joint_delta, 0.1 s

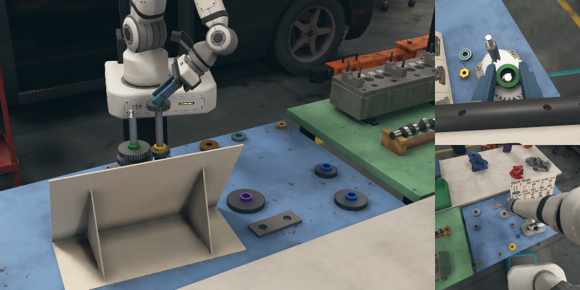R joints -23 19 123 -45 71 -35, 439 0 249, -4 -74 -67, -100 6 0, 30. Torso joints 493. Base. Camera 1887 -135 902, -86 18 -48, 19 98 2

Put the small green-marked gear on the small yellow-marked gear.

R500518505494484517486
